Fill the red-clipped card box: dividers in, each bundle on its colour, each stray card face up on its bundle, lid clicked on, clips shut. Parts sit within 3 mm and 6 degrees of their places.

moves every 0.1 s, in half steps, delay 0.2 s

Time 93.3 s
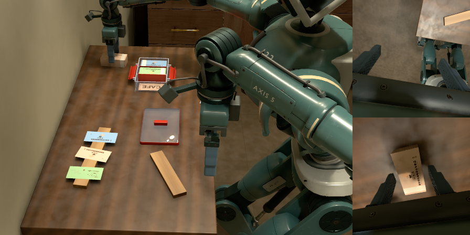C537 R446707615500600500512500599063e520638605 L519645415500600500508500600110e575609369

R500500500500500500500
hold
hold
hold
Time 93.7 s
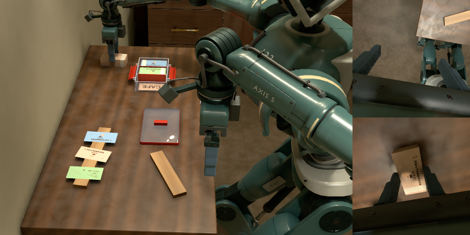C537 R446707615500600501512499599045e520638605 L519645415500600500508500600110e575609369

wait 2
R507478495
R517456484e520464520
R534436463500498500500e536448532
R553432442500496500500
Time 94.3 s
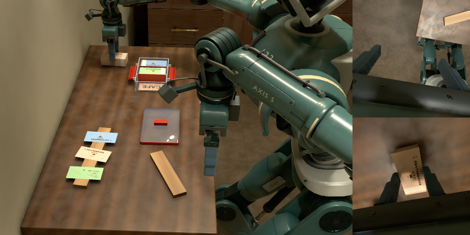C537 R447704615500600501512499599045e520637606 L519645415500600500508500600110e575609369

R571448423500494500500
R584472413500494500500
R590490406499494498500
R588498407499494498500
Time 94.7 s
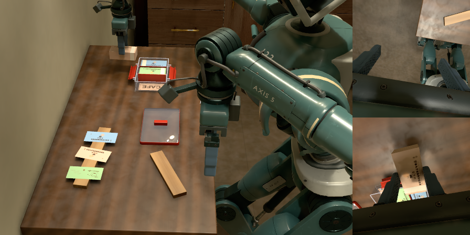C537 R458692602499600501508499600045e531627614 L519645415500600500508500600110e575609369

R581502412499494498500
R571504423
R553508442499498498500e508494503
R534512463e505494502
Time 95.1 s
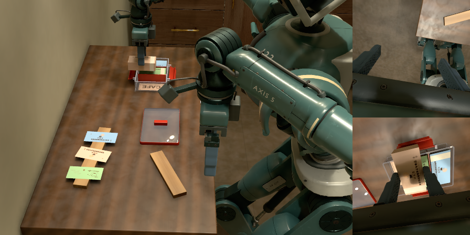C537 R475692583499600502504498600045e539625619 L519645415500600500508500600110e575609369

R516510482
hold
hold
R500500500
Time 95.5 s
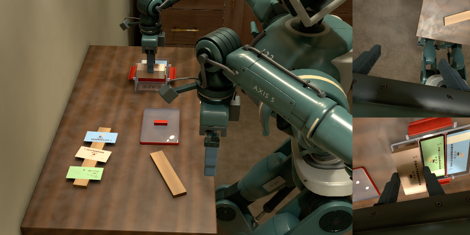C537 R481694576500600502504498600045e541625620 L519645415500600500508500600110e575609369

R500502500
R499514498
R497526499501498502500
R499532498
R500528500
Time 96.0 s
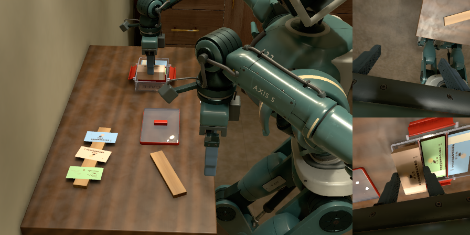C537 R481696576500600502504499600045e540625620 L519645415500600500508500600110e575609369

R500522500
R500516500
R500510500
R500502500
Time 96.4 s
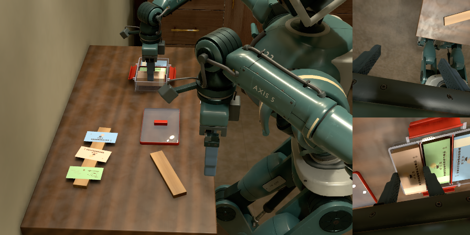C537 R481701576499600502503498600045e539627620 L519645415500600500508500600110e575609369

hold
hold
hold
R500500500500500500509
hold
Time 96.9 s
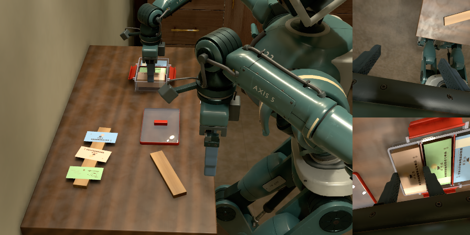C537 R481702576499600502503498600045e539628620 L519645415500600500508500600110e575609369

hold
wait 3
R496486491
R492472477
R483472446500502500500
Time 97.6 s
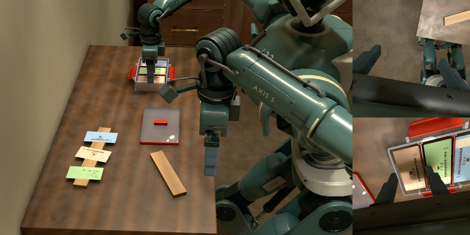C537 R481702576499600502503498600054e539628620 L519645415500600500508500600110e575609369

R475486417e438480448
R468498398e425482433
R466502393500502500500e426488425
R465506391500504500500e431494423
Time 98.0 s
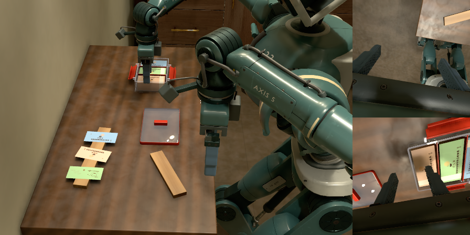C537 R477698565499600502504498600054e532624614 L519645415500600500508500600110e575609369

R465506391
R465506391497502499500
R466506393497504499500
R464506393
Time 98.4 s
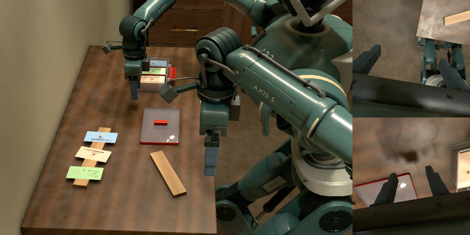C537 R469698542499600502505498600054e516623598 L519645415500600500508500600110e575609369

R464506393
R468506403498502501500
R473504418
R480502439
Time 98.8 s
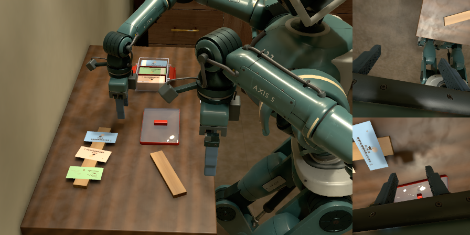C537 R462700520501600501507499600054e506626578 L519645415500600500508500600110e575609369

R486502458
R493502479
hold
hold
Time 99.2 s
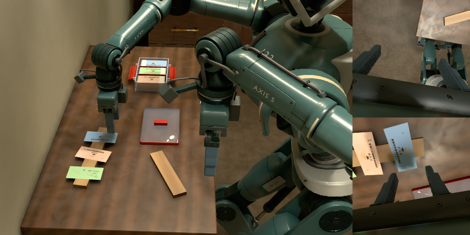C537 R457700506501600500508500600054e502629565 L519645415500600500508500600110e575609369

hold
hold
R499516498
R498532496501500502500
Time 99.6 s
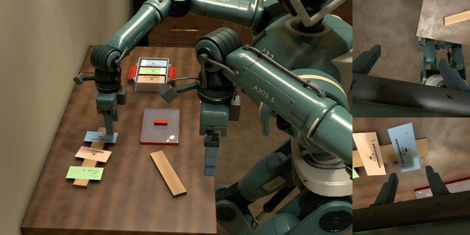C537 R457701505500600500508500600054e502629564 L519645415500600500508500600110e575609369

R498540496
R499534498
R499526498
R500520500
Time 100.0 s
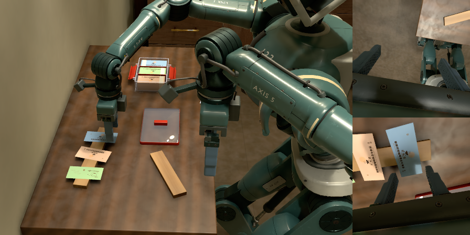C537 R457707504500600500508500600054e501632563 L519645415500600500508500600110e575609369

R500512500
R500504500
hold
hold
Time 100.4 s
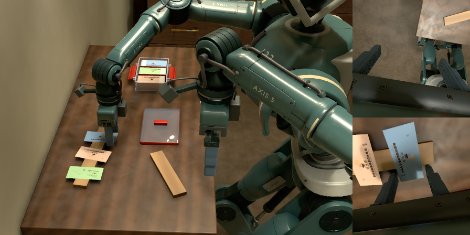C537 R457710504500600500508500600054e501634562 L519645415500600500508500600110e575609369

R500500500500500500497
R501500497
R501500497500500500496
hold
R500500500500500500497
hold
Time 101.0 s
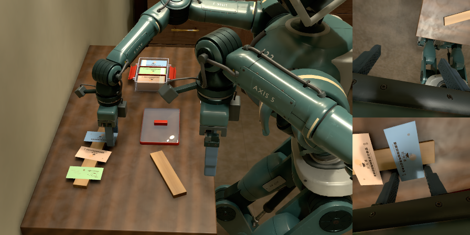C537 R457710504500600500508500600050e501634562 L519645415500600500508500600110e575609369

R500500500500500500497
hold
hold
R504480509e504476509
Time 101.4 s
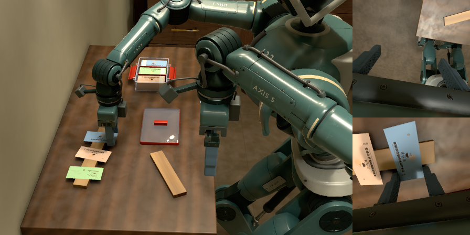C537 R457710504500600500508500600045e501634562 L519645415500600500508500600110e575609369

R509458526e508462529
R520450561500500500496e515458563
R532460593500498500509e525466598
R539474614e536472613
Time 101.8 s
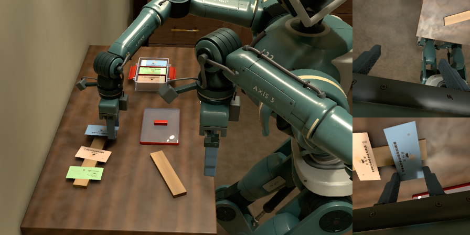C537 R458705508499600500508500600045e502630564 L519645415500600500508500600110e575609369

R542486621499498498500
R543494623501498497500
R542496621
R542494621502496499500
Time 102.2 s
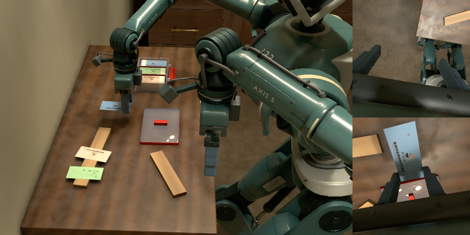C537 R467700531499600500506500600045e510624587 L519645415500600500508500600110e575609369

R542492621
R541494624500496500500e586502587
R540494622
R540494620500498500500
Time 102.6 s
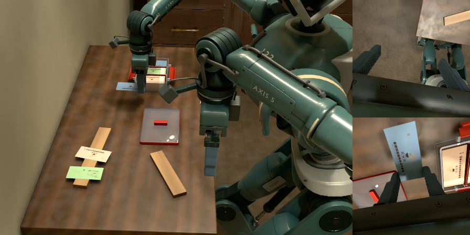C537 R476698557499600501504499600045e524624607 L519645415500600500508500600110e575609369

R540494620502498499500
R538494612502498499500
R533494601
R525496576500498500500
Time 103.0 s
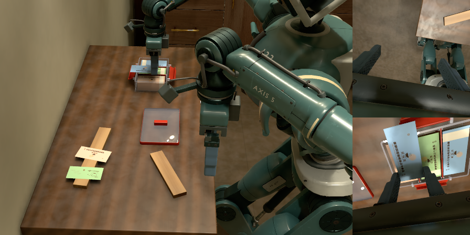C537 R485697583499600501503499600045e545627622 L519645415500600500508500600110e575609369

R516498552
R507498525
hold
hold
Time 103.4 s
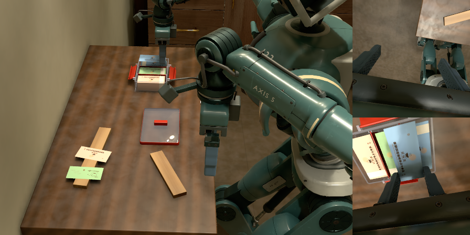C537 R490696597499600501502499600045e558632628 L519645415500600500508500600110e575609369

hold
R501508513
R502516523502502499500e504496500
R502520523e505502502
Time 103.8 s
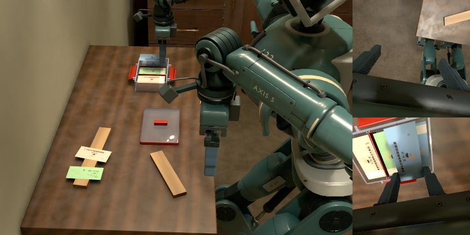C537 R490696598499600501502499600045e559632628 L519645415500600500508500600110e575609369

R500518515e503504501
R502520510
R500516504
hold
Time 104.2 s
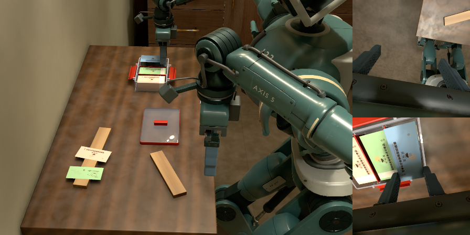C537 R491700602500600502503498600045e560633629 L519645415500600500508500600110e575609369

hold
R500500500
hold
R500500500500500500510
R500500500500500500509
hold
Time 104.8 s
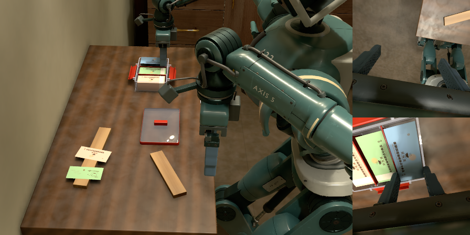C537 R490702602500600502503498600045e560633629 L519645415500600500508500600110e575609369

hold
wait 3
L495502498503498501500
L489506494505496502500
L480510489510494502500
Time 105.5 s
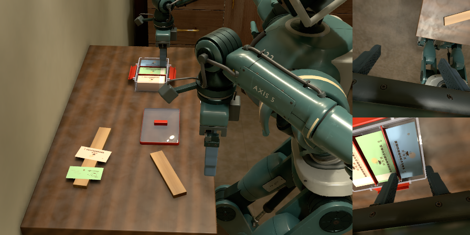C537 R490702602500600502503498600054e560633629 L519645415500600500508500600110e575609369

L471516484514492503500
L462522482517490504500e480554478
L453530483519488505500e470568476
L445538485521486504500e463574479
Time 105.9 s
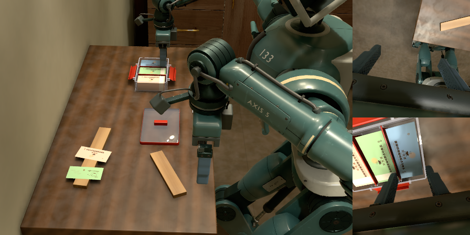C537 R490702602499600502503498600054e560633629 L514647413498600508503492600110e574614367

L438546488521488502500e456572484
L430556496519488498500e442580488
L426566506518490496500
R500502500 L424574520515492495500e424580505
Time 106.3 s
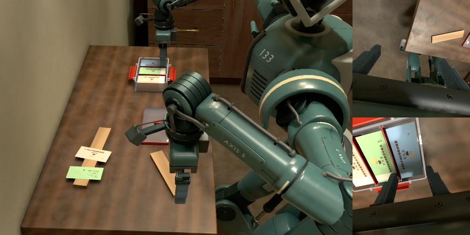C537 R490702602499600502503498600054e560633629 L502656410495597523494477597110e566629363

L420576533510496493500e414576514
L419578549506500493500e405568527
L418578562501502493500e401558537
L425576572495506493500e400546546
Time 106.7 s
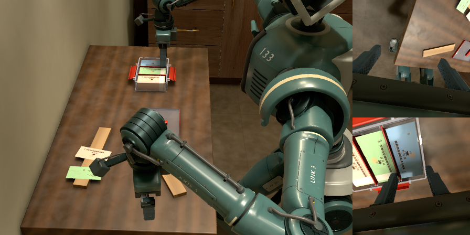C537 R491702602500600502503498600054e560632629 L486671415499595532489468594110e551646364

L431570576489508496500e406532550
L437562580486510497500e410520555
L443552580483510501500e416510558
L450544574479510503500e423504562
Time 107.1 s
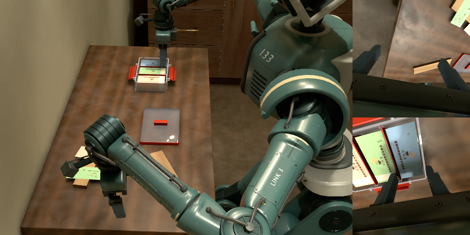C537 R490702602500600502503498600054e560633629 L471687430505596528492473596110e530656374

L457538567478510505500e432498560
L463530560479510507500e443492555
L470522550482510508500e454488549
L476514539484508507500e462488543
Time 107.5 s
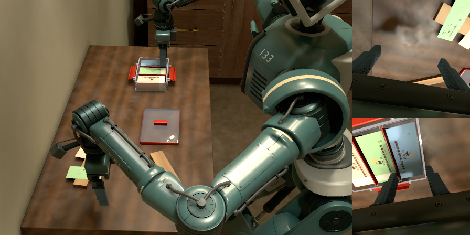C537 R490702602499600502503498600054e560633629 L461696446505599513499487599110e513657387

L482510528487506506500e471490534
L486506519491504504500
L491504510495502502500
L497502503
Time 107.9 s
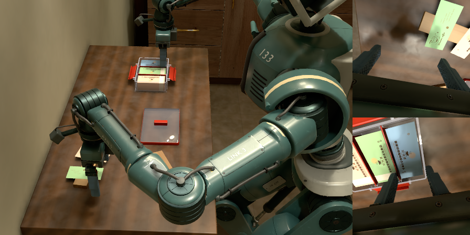C537 R490702602500600502503498600054e560633629 L456699453501600501505499600110e505655397

hold
hold
hold
R500480491497500499503 L486500508501500502460
R501460478491500500500 L469500520501500502460
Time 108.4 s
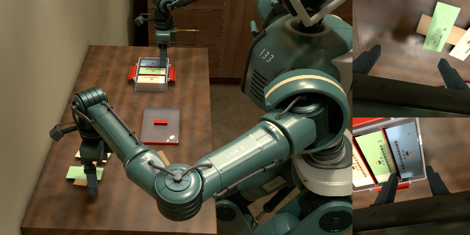C537 R490702602499600502503498600054e560633629 L455700454500600500506500600110e504655398

R503448446470502502500 L447500534500500500460
R507446421444502503500 L433500540500500500460
R507448407423502503500 L430500544500502500468
R506452404410502504500 L436500539
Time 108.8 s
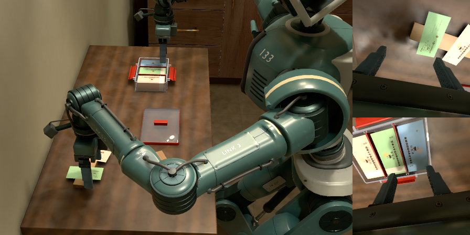C537 R491695597499600493503507600057e561632629 L449700458500600500506500600087e501654404

R506454404405504502500 L450500531501500502500
R505456406403504503500 L466500522
R504454409403504503500 L482500510
R505454411407504502500
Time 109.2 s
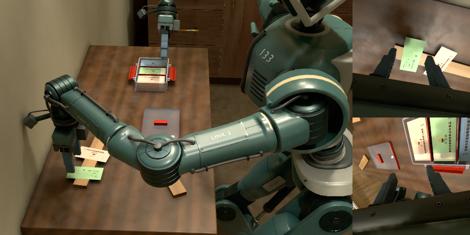C537 R492685577495578438503562578057e567637631 L437699466500600500506500600055e494653419

R504458413418504501500
R502464420433502501500e468512497
R503470437454502500500e469506494
R502478455471502499500
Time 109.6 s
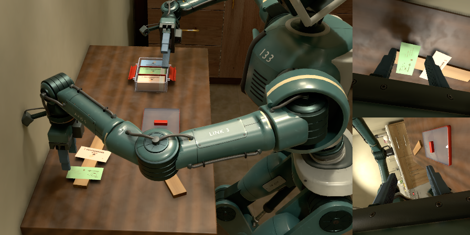C537 R493676558492524403501597524057e567641631 L435699468500600500506500600055e494652422

R503490477487500499500
R501498493496500500500
R500500500
hold
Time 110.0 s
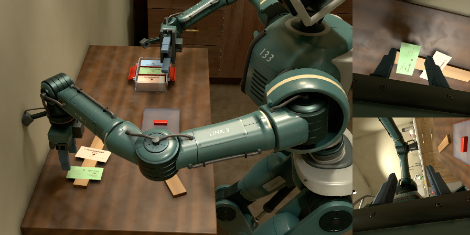C537 R493672548492501400500600500057e562642630 L435699467499600500506500600055e494652422

L500502500
L500518500
L501534497499500498500
L501542497
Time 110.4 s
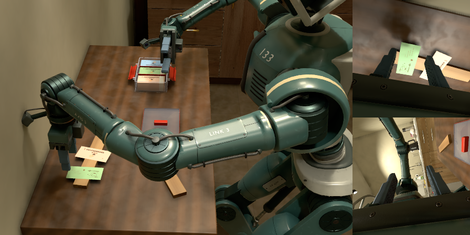C537 R493672548492500400500600500057e562642630 L434700467499600500506500600055e494652422

L502538499
L502530499
L500522500
hold
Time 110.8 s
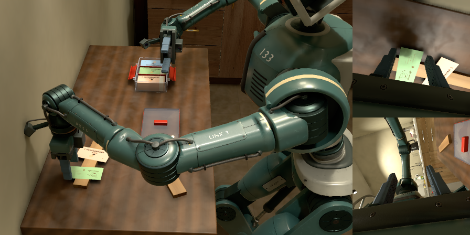C537 R493672548492500400500600500057e562642630 L435708467500600500506500600055e494656422

hold
L500500500
hold
L500500500500500500497
L500500500500500500496
hold
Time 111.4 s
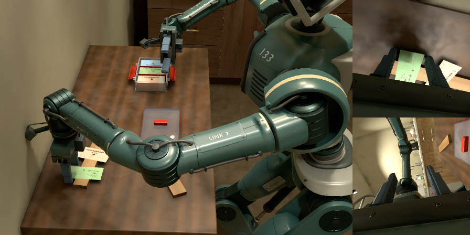C537 R493672548492500400500600500057e562642630 L435710467500600500506500600055e495657422

L503500501498500501497
hold
L500500500500500500497
hold
